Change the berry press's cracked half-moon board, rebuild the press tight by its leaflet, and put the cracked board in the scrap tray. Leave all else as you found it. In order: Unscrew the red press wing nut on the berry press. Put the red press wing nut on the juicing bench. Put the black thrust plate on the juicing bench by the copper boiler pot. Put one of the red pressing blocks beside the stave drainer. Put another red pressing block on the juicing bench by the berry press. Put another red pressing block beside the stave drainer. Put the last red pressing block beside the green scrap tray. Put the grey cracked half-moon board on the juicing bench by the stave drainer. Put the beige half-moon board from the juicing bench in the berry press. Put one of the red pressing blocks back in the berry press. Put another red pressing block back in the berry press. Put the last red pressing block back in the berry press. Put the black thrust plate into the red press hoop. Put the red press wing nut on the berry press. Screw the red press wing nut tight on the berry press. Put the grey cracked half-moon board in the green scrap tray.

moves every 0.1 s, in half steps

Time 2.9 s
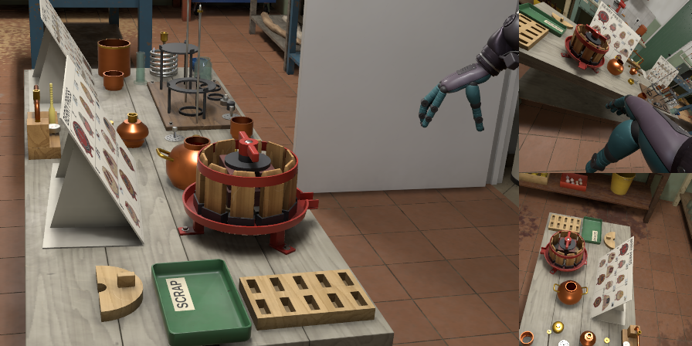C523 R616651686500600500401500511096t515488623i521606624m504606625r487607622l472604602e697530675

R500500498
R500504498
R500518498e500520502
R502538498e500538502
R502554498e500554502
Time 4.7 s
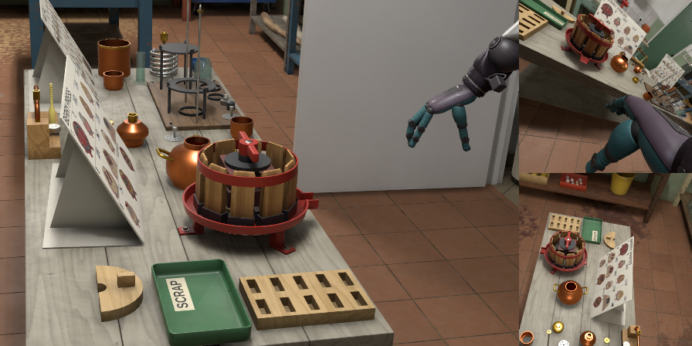C523 R610663689500600500400500508096t515488623i521606624m504606625r487607622l472604602e690542681

B536468522
B541464525
B545460528
B548457530
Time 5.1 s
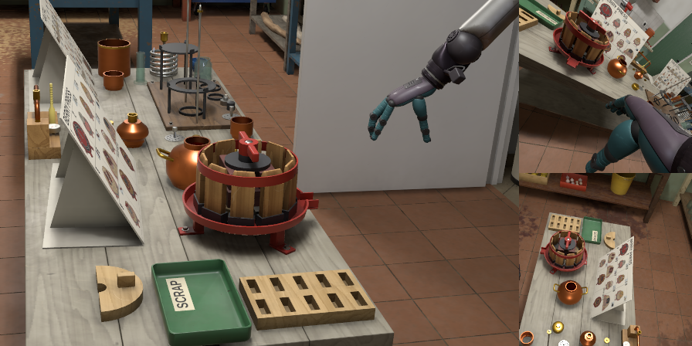C523 R589664699500600500400500501096t515488623i521606624m504606625r487607622l472604602e670543696

B551454531
B553453532
B554452533
B554453533
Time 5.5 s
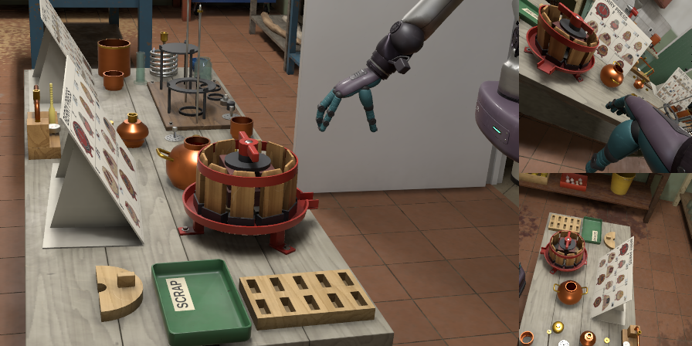C523 R560664710500600500400500492096t515488623i521606624m504606625r487607622l472604602e641543715

B552454532
B550456531
B547458529
B543462526
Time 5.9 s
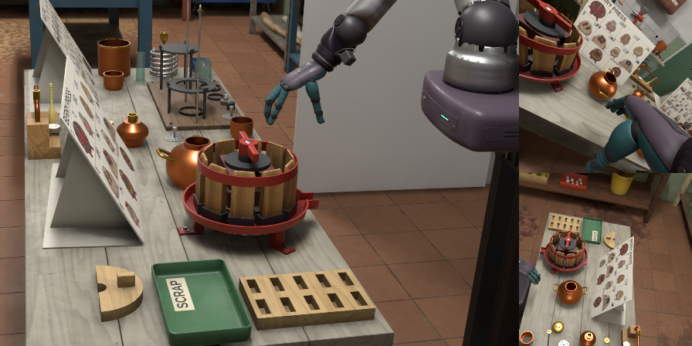C523 R531664718500600500402500483096t515488623i521606624m504606625r487607622l472604602e612542730

B537466523
B531472520
B525477516
B519483512
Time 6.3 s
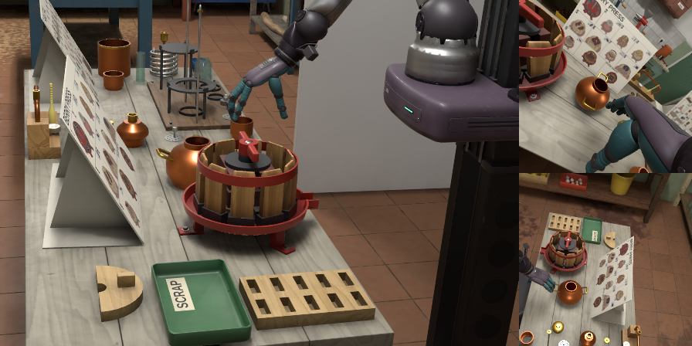C523 R512664722500600500403500477096t515488623i521606624m504606625r487607622l472604602e592542738

B512489507
hold
hold
hold
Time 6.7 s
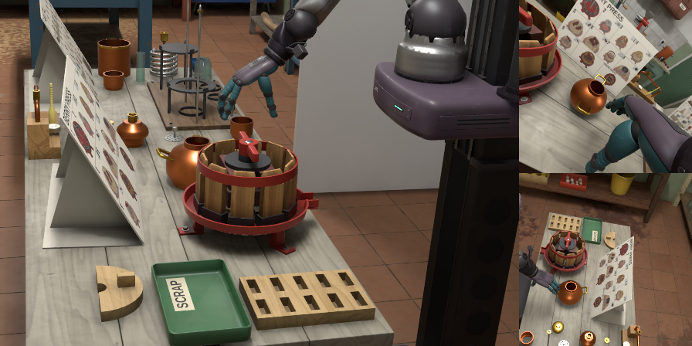C523 R508664722500600500403500476096t515488623i521606624m504606625r487607622l472604602e587542740

Rt505503501i500503499 B500500500
Rt534524502i501513494m500508499r500503499
Rt557554489i503522488m500522494r499512496l498504497
Rt551579468i505531477m500535486r497524488l494507495
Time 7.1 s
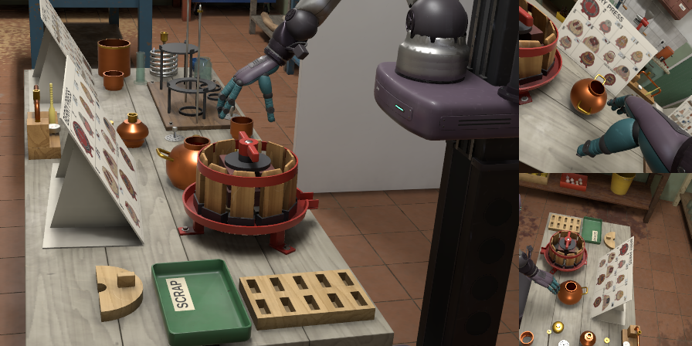C523 R508664722500600500403500476091t551511624i522618619m504617624r487611620l472605602e587543740

Rt513586454i504523481m500531484r496527484l491513489
Rt484564462m501520487l491515486
Rt479534478i501506493m501511490r498510492l494511489
Rt489511493i499501499m500505495r499504496l497505494
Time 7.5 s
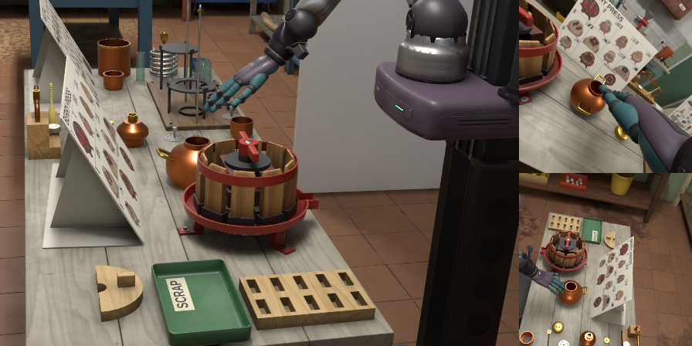C523 R508664722500600500403500476029t562600576i526638604m505650606r483639604l462617592e587543740

Rt497495505i494480515m499481513r500493505l498502498
Rt495480513i491447525m499432520r502455518l501481511
Rt485466513i493424518m501401488r505413499l509441508
Rt472457502i498435504m502421458r506416461l515425480
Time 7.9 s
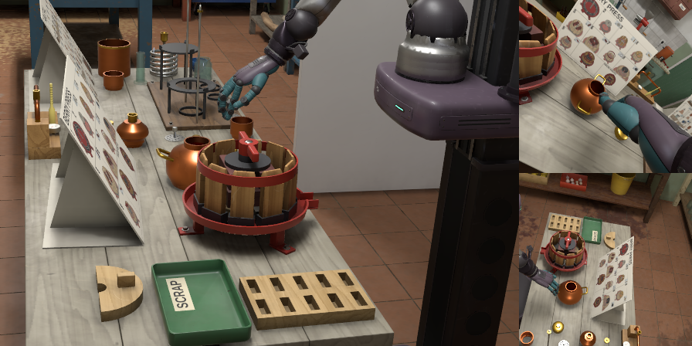C523 R508664722500600500403500476000t552583588i516584629m504579621r485588620l465591604e587543740

Rt472463493m502464457r505453447l512448457
Rt480476494i501491498r502488465l509482466
Rt491490497i500499500m501498493
Rt492493497i499505501m500500495l501500495
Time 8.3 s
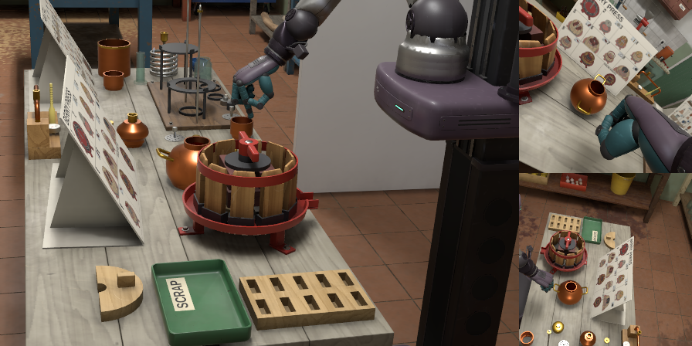C523 R508664722500600500403500476000t528547585i517548625m506543578r490540567l478539564e587543740

R504494478500504500500r500500499l500500496
R510482443500514500500t497499498i500501500
R515472404500522500500t498499498i500500501
R518464378500528500500
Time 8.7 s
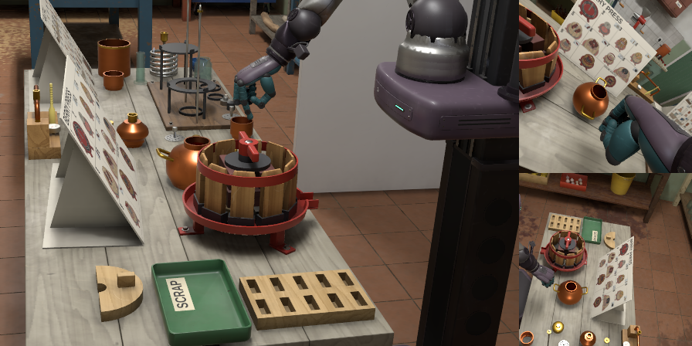C523 R509661715500600500402500482000t521544581i517549625m506544575r490540566l478539560e587540738

R520462366500532500500
R521462362500532500500e451460453
R523464363500532500500e438464449
R525464364500532500500e425470441
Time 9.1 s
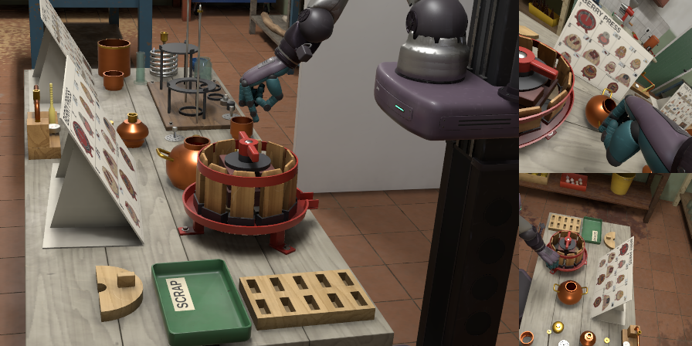C523 R512655692500600499400500500000t521544580i517548625m506544575r490540566l478539560e579533730

R524466365502532501500e410472430
R523466363502534501500e398478421
R523470363501534498500e391486410
R523472363501532498500e385494402
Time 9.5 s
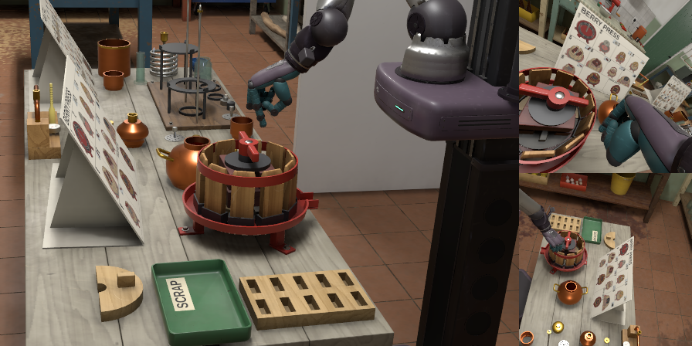C523 R516649669499600500402500520000t521544580i517548625m506544575r490540566l478539560e563529717

R523492378501528498500e379516407
R519520404500522500500e373546420
R506536450500516500500e401552453
R483530501e458532494
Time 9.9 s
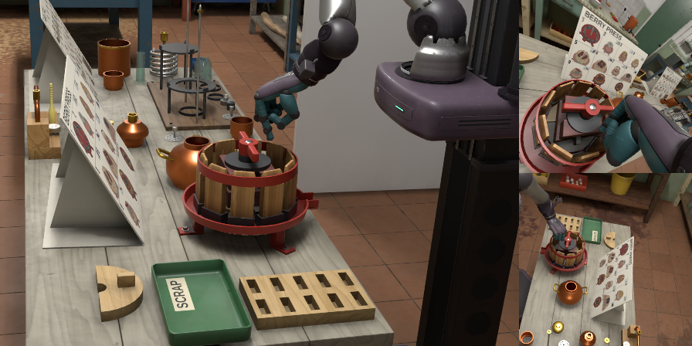C523 R519651652500600500406500534000t521544580i517548625m506544575r490540566l478539560e543534704

R463514535e505510524
R448502543e524498532
R440498528e516500523
R435498510e502504509
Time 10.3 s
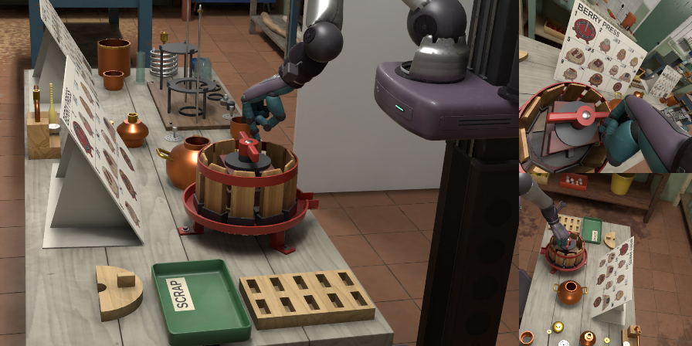C523 R511653657500600500407500536000t521544580i517548625m506544575r490540566l478539560e544535707

R431498486e483512493
R429496463i499500500e467518478
R442496433i499500500e451524459
R468496403i500501500e441526439
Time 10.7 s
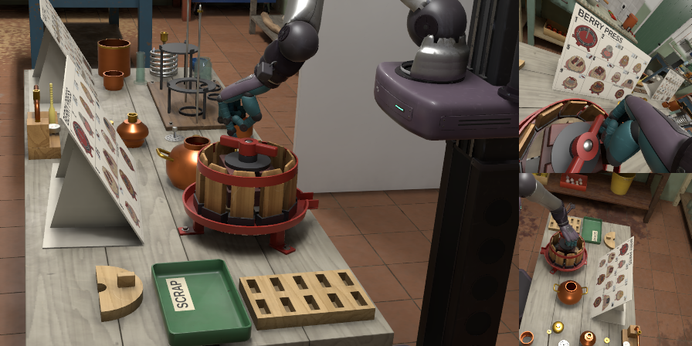C523 R499652652500600500407500535000t521544580i517546624m506544575r490540566l478539560e540537705

R510496393i500502501e444522428
R557496402e455514425
R594496440i500499500e477500443
R615496490i500499500e500488473
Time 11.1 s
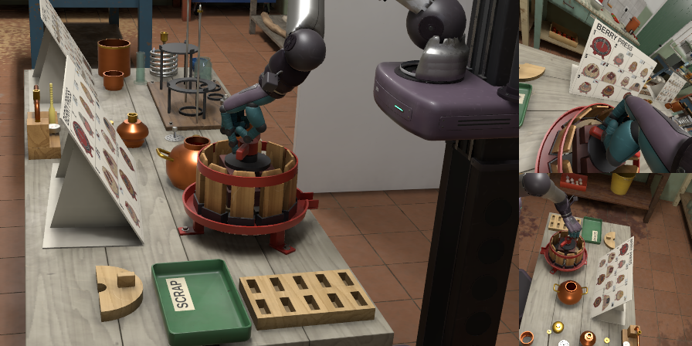C523 R505652636500600500407500535000t521544580i517551625m506544575r490540566l478539560e532540693

R605496541i500498499e524478511
R577498587i500497499e550468552
R527498610e569466578
R476498614i500501500e578470585
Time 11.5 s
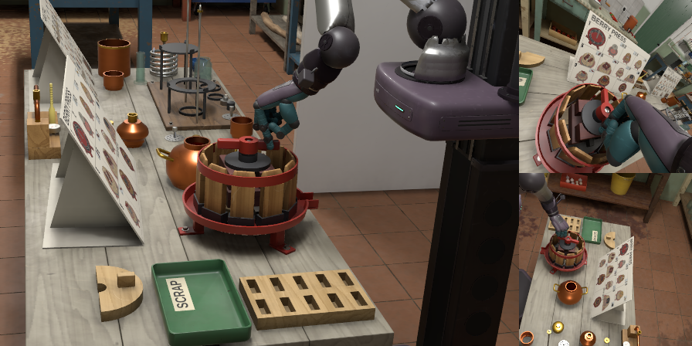C523 R519651646499600500406500535000t521544580i518546624m506544575r490540566l478539560e538535698

R435496587e562482568
R411496549e531496538
R420496517i499502501e504504514
R449498502t500501500i499503501e495506503
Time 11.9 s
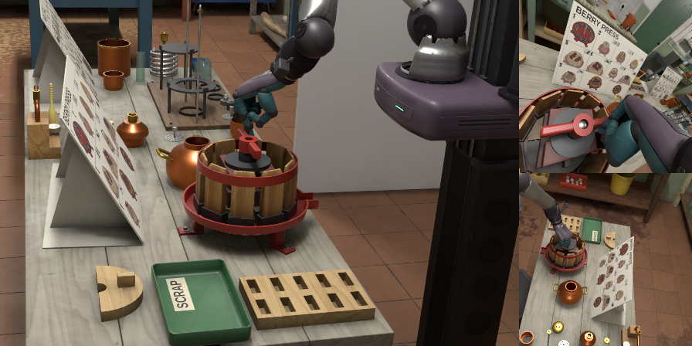C523 R506651657500600500406500535000t521543580i518545623m506544575r490540566l478539560e545533707

R479498500i499503501
Ri499505502
Ri499504501
Ri499503501
